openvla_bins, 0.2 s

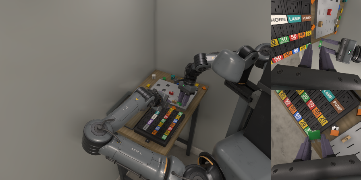R 276 75 1212, -22 90 36, -47 -43 78, 28. L 177 76 1131, 54 18 83, 45 -89 -10, 22. Base. Camera 948, -7 -77 -64

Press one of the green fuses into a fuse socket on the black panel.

101 127 115 115 73 134 65 132 126 131 132 131 119 60 128 128 128
